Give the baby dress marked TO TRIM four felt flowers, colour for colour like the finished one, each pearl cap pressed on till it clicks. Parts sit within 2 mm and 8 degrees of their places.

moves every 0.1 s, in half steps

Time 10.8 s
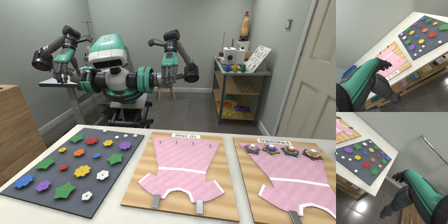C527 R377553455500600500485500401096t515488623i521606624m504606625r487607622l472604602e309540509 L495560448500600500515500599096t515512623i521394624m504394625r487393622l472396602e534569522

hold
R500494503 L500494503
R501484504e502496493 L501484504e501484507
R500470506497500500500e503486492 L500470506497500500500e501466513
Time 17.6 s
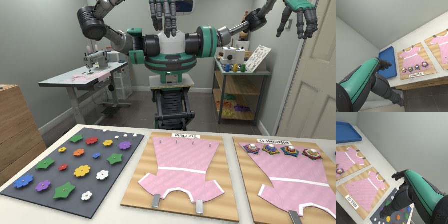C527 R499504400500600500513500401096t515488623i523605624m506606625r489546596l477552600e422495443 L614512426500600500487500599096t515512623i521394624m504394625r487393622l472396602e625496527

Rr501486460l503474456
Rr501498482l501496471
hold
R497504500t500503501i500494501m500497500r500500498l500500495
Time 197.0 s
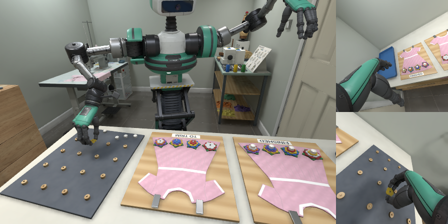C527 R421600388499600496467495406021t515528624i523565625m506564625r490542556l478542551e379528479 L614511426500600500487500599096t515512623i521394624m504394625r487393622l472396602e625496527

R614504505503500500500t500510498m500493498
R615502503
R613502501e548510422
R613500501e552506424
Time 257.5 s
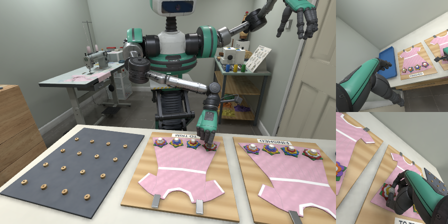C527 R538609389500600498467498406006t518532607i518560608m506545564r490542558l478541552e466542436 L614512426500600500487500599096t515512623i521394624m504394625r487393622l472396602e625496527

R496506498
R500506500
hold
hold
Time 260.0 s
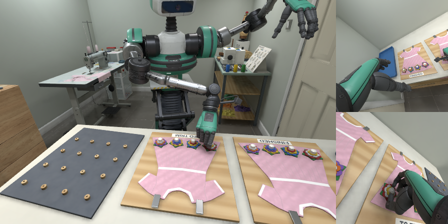C527 R538610389500600498467498406011t517528606i518565608m506544574r490540566l479539559e466542436 L614512426500600500487500599087t560481621i523378616m504379623r487385619l471394601e625496527

Rm500500501 Lt501418454i504479482m500469480r496472481l490486487
Lt482447468m500484488l492487487
Lt480475485i501496495m500492493r499490491l495491490
Lt488493498r499495495
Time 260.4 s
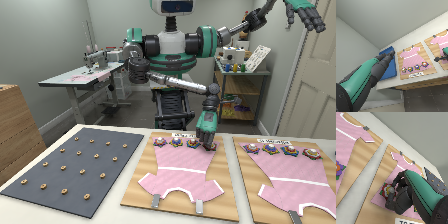C527 R538610389500600498467498406011t517528606i518565608m506544574r490540566l478539559e466542436 L614512426500600500487500599031t562400575i527358599m504349604r483358601l462381590e625496527

R500496500 L497502500t493497499i500499498
R500478500 L490514495494502500500t496498500l499497496
R494456500t500497500i499503500 L478532488486504500500t498499500r500499498
R474434502t499492501i498509500 L462556480477506499500
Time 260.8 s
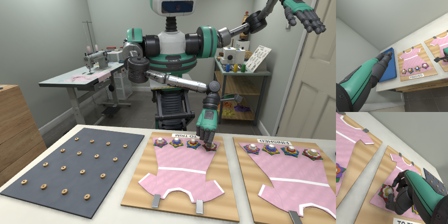C527 R537607388500600498467498406011t517528606i518565608m506544575r490540566l478539559e465540435 L613514425500600498488502599030t556396575i527357597m504346602r482355597l461380589e626501527

R450428503t499490501i498511500 L449574474472508499500t500500499m501500499
R422444504t498491501 L439580470469510499500t500500499r500499498e523684451
R402468504t499495500 L435576465469510499500m501500500e503682448
R388484503 L436578464476506501500
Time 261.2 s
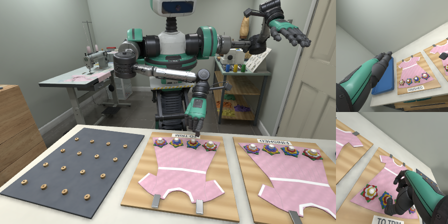C527 R526595390500600498467498406027t516518607i516576608m506544575r490540566l478539559e449535432 L602528419500598478494522597030t555396574i527357597m505347602r483357600l461380589e630533520

R382482503 L435574462483504499500
R379486509t501500500 L429578462490502498500r500497497e499512490
R381484507 L429576459492502500500e495518472
R382484506 L429576456493502501500r500497496e486548453
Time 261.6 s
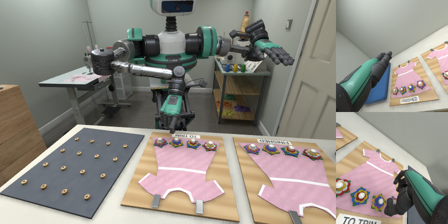C527 R500592391500600498467498406029t516517607i516577608m506544575r490540566l478539559e426531435 L587545410499594466497534594030t555396574i527357597m505346602r483356599l461380589e629540516

R381484504 L431576455494502500500r500498497
R382484506 L428574455494502500500r500499499
R382482506 L428574458494502500500r500501500
R382484506 L428574458492502500500r500501501
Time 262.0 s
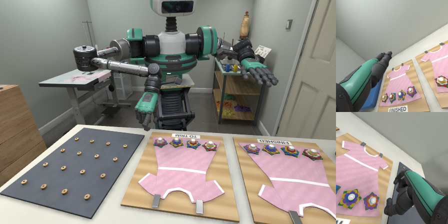C527 R476589392500600498467498406029t516517607i516577608m506544575r490540566l478539559e404529446 L572560401498593463498537593030t555396574i527357597m505346602r482354597l461380589e622555504

R382484506 L428574458492502500500
R382484506 L428574458492502500500
R384482504499500501500 L429574456
R384482504 L429574456494502500500
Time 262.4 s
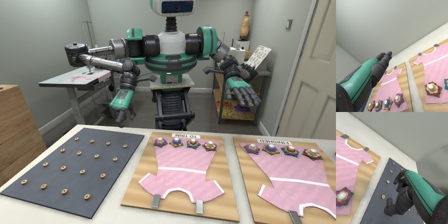C527 R455586394500600498467498406029t516517607i516577608m506544575r490540566l478539559e388527463 L559573393498591459499541591030t555396574i527357597m505346602r483355597l461380588e612568496

R382484506 L429574456492502500500
R382484506 L428574458492502500500
R385484506 L426574459492502500500
R405486504 L423572465493502501500e434536479
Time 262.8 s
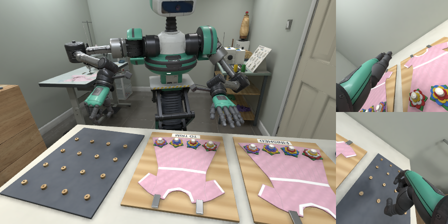C527 R432582395500600498467498406029t516517607i516577608m506544575r490540566l478539559e378526482 L544588384498589455501545589030t555396574i527357597m505346602r483355597l461379588e598578491

R429490503 L419572472494500500500e433532481
R460494501 L414568479494500500500
L410564488497500500500
L408558495
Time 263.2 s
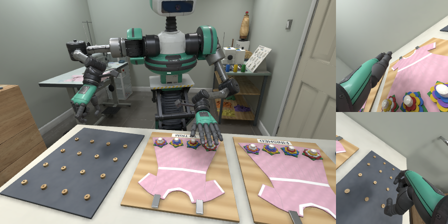C527 R419581396500600498467498406029t516517607i516577608m506544575r490540566l478539559e376525489 L524603379497587451501549587030t555396574i527357597m505346602r483355597l461379588e584585487

L408554501
L421542503e447508484
L440530504e465500483
L469516502
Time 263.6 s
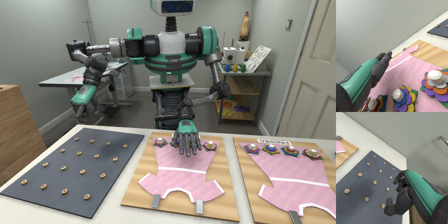C527 R419581396500600498467498406029t516517607i516577608m506544575r490540566l478539559e376525489 L508612379498587451501549587030t555396574i527357597m505346602r483355597l461379588e572587484

hold
hold
hold
hold
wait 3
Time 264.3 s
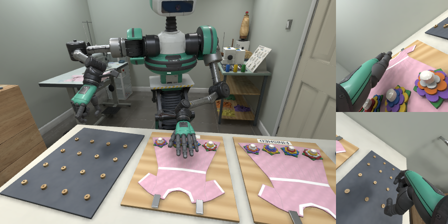C527 R419581396499600498467498406029t516517607i516577608m506544575r490540566l478539559e376525489 L506613380497587451501549587030t555396574i527357597m505346602r483355597l461379588e571587484

L483500505
L461500509
L433500513
L416502515l500498497
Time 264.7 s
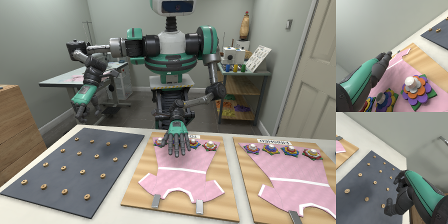C527 R419581396499600498467498406029t516517607i516577608m506544575r490540566l478539559e376525489 L497613382497587451501549587030t555396574i527357597m505346602r483355597l460379588e566588484

L403502519e431498488
L406504519e440488479
L430516513e463484475
L459532508e482484475
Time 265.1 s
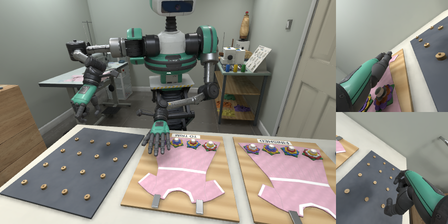C527 R419581396500600498467498406029t516517607i516577608m506544575r490540566l478539559e376525489 L481616385498587451501549587030t555396574i527357597m505346602r483355597l461379588e554586480

L484542504e498486480
L497538500e505488482
L503528500e508490485
L501514499e508492488
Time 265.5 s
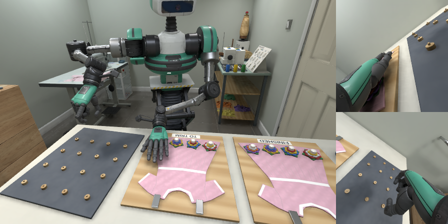C527 R419581396499600498467498406029t516517607i516577608m506544575r490540566l478539559e376525489 L480622385498587451501549587030t555396574i527357597m505346602r483355597l461379588e554584476

L500506500e502494493
L500508500e499498499
L501510501
L500512500
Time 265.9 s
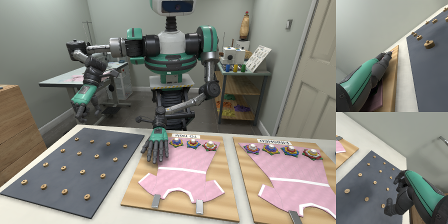C527 R419581396499600498467498406029t516517607i516577608m506544575r490540566l478539559e376525489 L479624385497587451502549587030t555396574i527357597m505346602r483355597l461379588e554583476

L500516500
L500520500e500496494
L501526501e502494490
L501530501e500494492
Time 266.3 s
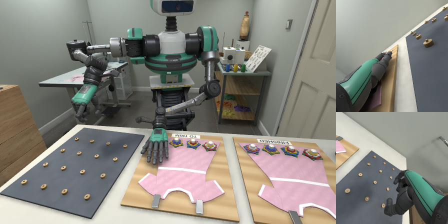C527 R419580396499600498467498406029t516517607i516577608m506544575r490540566l478539559e376525489 L479624385497588452502548588030t555396574i527357597m505346602r483355597l461379588e555582474

Le497500497
hold
L501528499
hold
hold
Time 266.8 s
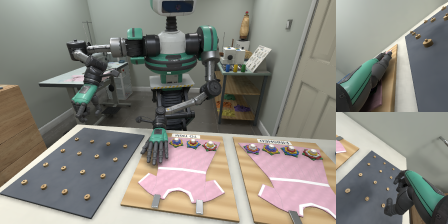C527 R419580396499600498467498406029t516517607i516577608m506544575r490540566l478539559e376525489 L479625386497588453503547588030t555396574i527357597m505346602r483355597l461379588e555581473

L501530499
L501532499
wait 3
L501512499
L503488497
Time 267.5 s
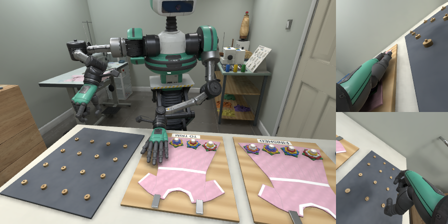C527 R419581396499600498467498406029t516517607i516577608m506544575r490540566l478539559e376525489 L479624386497589454503546589030t555396574i527357597m505346602r483355597l461379587e555581473

L510454496
L523424498
L557436499e561494498
L586474499e580496507
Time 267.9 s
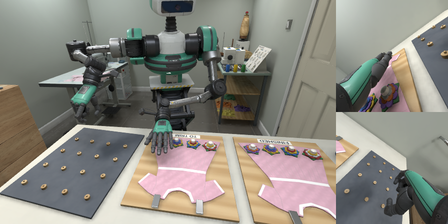C527 R419581396500600498467498406029t516517607i516577608m506544575r490540566l478539559e376525489 L487613385497587451502549587030t555396574i527357597m505346602r483355597l461378587e562581473

L584512496e570500514
L557532496
L527542500
L508542500
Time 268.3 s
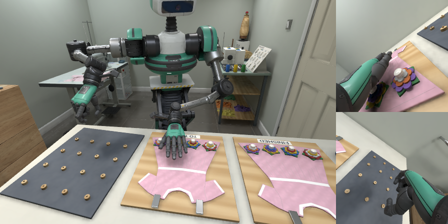C527 R419581396500600498467498406029t516517607i516577608m506544575r490540566l478539559e376525489 L497620384497587451502549587030t555396574i527357597m505346602r483355597l461378587e572581475

L500530500
L500516500
L500508500
L500510500l500500499
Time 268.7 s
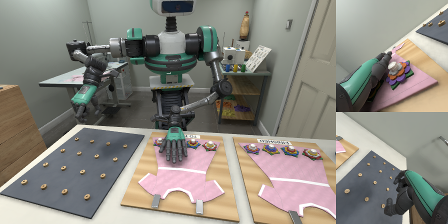C527 R419581396499600498467498406029t516517607i516577608m506544575r490540566l478539559e376525489 L497623384497587451502549587030t555396574i527357597m505346602r483355597l461378587e571582476

L500512500l499499498
L501512501l499500499
L501514501l500499499
L500518500l500499499
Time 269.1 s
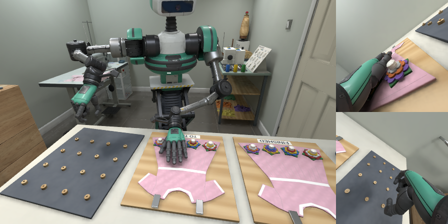C527 R419581396499600498467498406029t516517607i516577608m506544575r490540566l478539559e376525489 L497624384497587451502549587030t555396574i527357597m505346602r483355597l461380589e571582477

L500520500l500499499
L500524500l500499498
L500528500l499498497
L500530500
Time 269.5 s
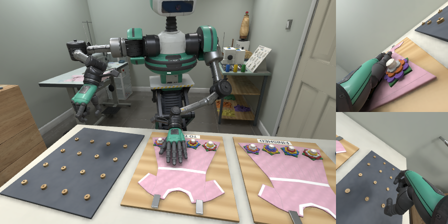C527 R419580396499600498467498406029t516517607i516577608m506544575r490540566l478539559e376525489 L497625384497588452502548588030t555396574i527357597m505346602r483355597l461380588e570582477

L500530500
L500530500
Ll500498497
hold
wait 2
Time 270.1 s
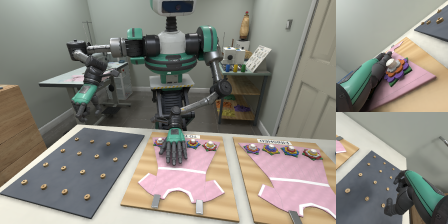C527 R419580396499600498467498406029t516517607i516577608m506544575r490540566l478539559e376525489 L497625384497588453503547588030t555396574i527357597m505346602r483355597l461379588e570582476

L500510500
L501486499e507496499
L507452496e519490494
L520422495e531484493
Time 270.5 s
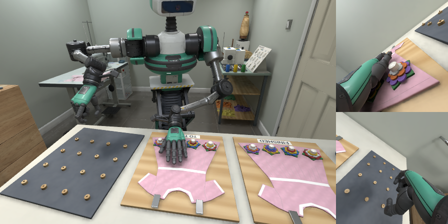C527 R419581396499600498467498406029t516517607i516577608m506544575r490540566l478539559e376525489 L497623384497588453502547588030t555396574i527357597m505346602r483355597l461379588e572581476

L555438495e552484503
L585474489e566484512
L581512487
L556530489
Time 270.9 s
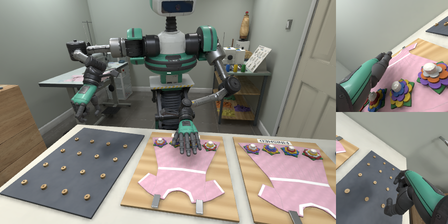C527 R419581396499600498467498406029t516517607i516577608m506544575r490540566l478539559e376525489 L511614382497587451502549587030t555396574i527357597m505346602r482355597l461379588e583579477

L524542497
L508542500
L501530501
L500516500
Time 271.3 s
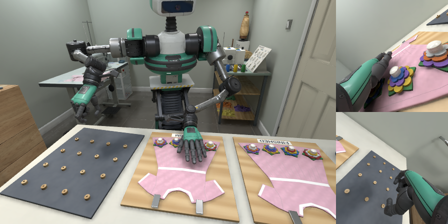C527 R419581396500600498467498406029t516517607i516577608m506544575r490540566l478539559e376525489 L514622382497587451502549587030t555396574i527357597m505346602r482355597l461379588e584580479

L500508500
L500510500
L500512500
L499512501
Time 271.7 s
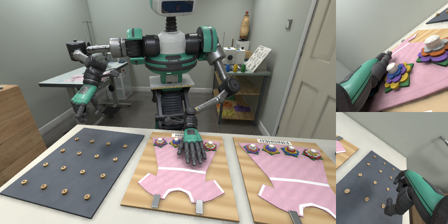C527 R419581396499600498467498406029t516517607i516577608m506544575r490540566l478539559e376525489 L514624381497587451501549587030t555396574i527357597m505346602r482355597l461379588e583581480

L499514501
R500500500 L501516501
L501520501
L500526500
